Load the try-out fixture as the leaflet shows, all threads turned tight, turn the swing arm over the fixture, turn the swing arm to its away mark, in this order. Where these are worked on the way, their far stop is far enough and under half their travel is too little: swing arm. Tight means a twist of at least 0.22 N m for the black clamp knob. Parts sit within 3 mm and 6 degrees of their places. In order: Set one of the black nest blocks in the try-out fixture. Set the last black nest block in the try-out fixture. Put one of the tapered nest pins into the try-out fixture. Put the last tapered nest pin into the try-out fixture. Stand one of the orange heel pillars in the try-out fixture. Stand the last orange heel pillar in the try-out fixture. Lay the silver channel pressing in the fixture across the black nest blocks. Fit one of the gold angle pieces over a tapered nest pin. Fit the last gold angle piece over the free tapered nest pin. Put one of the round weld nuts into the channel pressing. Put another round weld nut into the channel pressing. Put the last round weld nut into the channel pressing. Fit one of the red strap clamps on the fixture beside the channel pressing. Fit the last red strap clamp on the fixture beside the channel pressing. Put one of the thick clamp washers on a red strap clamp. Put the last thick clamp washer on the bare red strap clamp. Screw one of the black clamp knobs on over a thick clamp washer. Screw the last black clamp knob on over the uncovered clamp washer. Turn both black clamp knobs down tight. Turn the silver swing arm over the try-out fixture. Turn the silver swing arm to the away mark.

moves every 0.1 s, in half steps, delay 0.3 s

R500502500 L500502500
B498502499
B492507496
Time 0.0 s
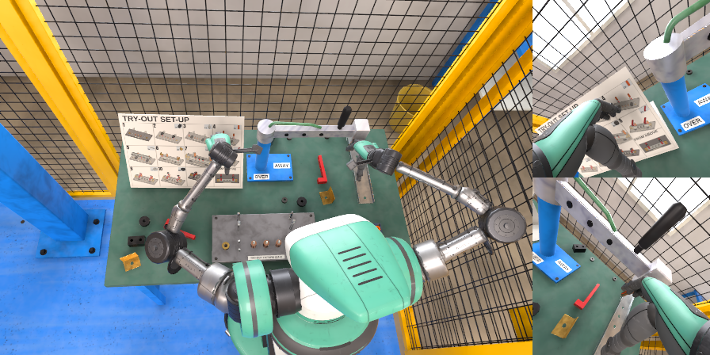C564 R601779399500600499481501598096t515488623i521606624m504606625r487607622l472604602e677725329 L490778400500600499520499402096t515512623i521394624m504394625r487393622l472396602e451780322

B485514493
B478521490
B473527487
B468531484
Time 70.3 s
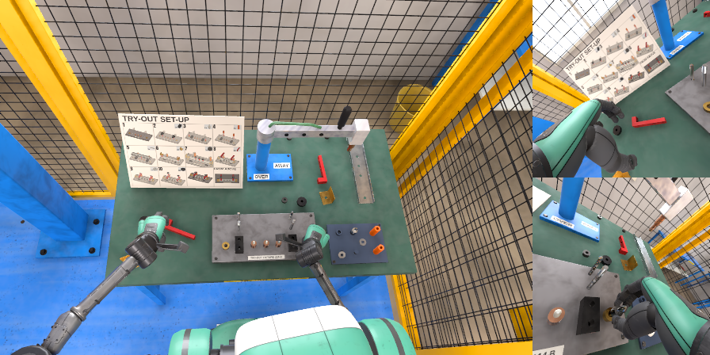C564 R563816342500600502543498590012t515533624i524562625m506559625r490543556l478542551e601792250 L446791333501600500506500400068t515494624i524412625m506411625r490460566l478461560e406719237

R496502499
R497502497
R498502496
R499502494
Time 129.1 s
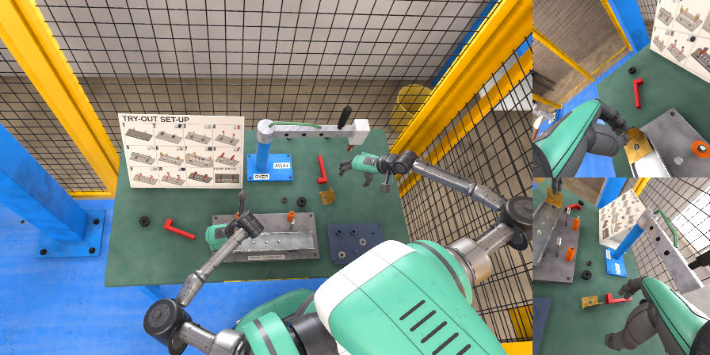C564 R602791391499600499412500548073t515503625i523591626m506591626r490540566l479539559e684716329 L489805336506600503600494507000t515459624i523446625m506446625r490458556l478458551e463756267

Lt500490496i499507497m500505498r500499500
hold
hold
L501498498
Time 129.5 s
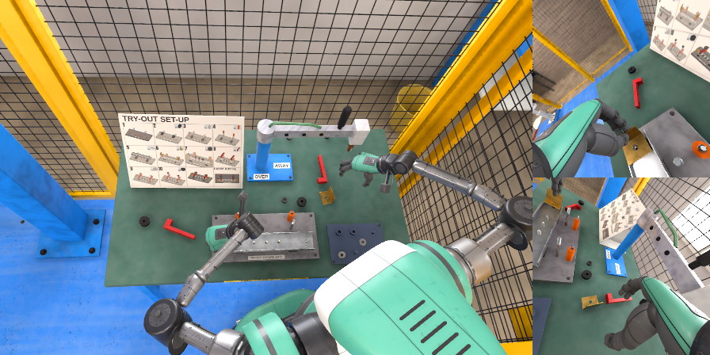C564 R602791391499600499412500548073t515503625i523591626m506591626r490540566l479539559e684716329 L489806336505600503600494507000t515459624i524446625m506447625r490458556l478458551e463756267

L501490498
L500490500
Le496488505
L500500500
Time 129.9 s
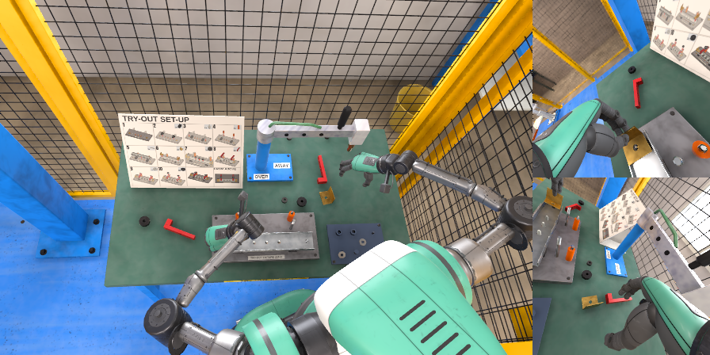C564 R602791391499600499412500548073t515503625i523591626m506591626r490540566l479539559e684716329 L489805336506600503600494507000t515459624i524446625m507446625r490457556l478458551e463756267

hold
hold
L503500500499500504500e497486513
L503502500498500509500e495476522
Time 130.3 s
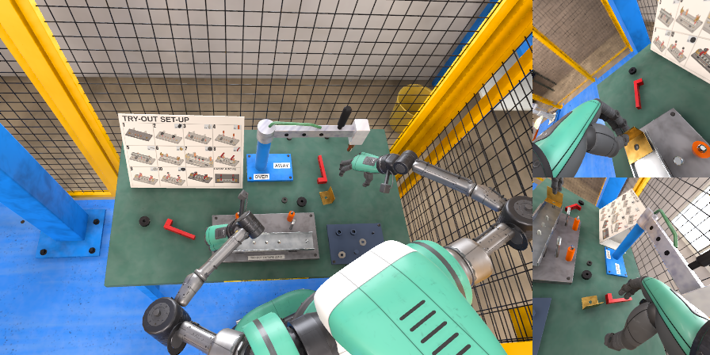C564 R602791391499600499412500548073t515503625i523591626m506591626r490540566l479539559e684716329 L489804336506600503600494507000t515459624i524447625m507446625r490457556l478458551e463754267

L502504501499500507500
L500508500
L500512497499500502500
L498512499
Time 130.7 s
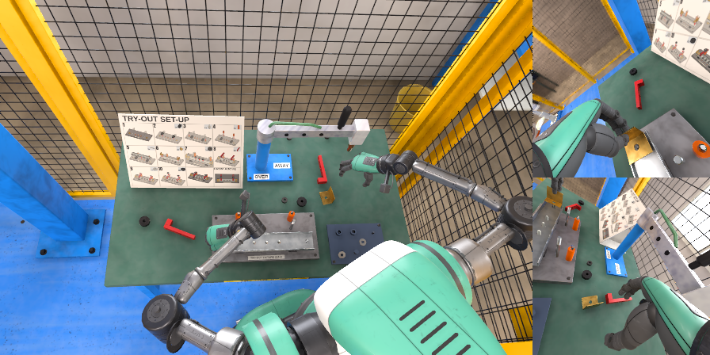C564 R602791391499600499412500548073t515503625i523591626m506591626r490540566l479539559e684716329 L489804336502600503600498507000t515459624i524447625m507446625r490457556l478458551e462752269

L500508500
hold
L500502500
hold
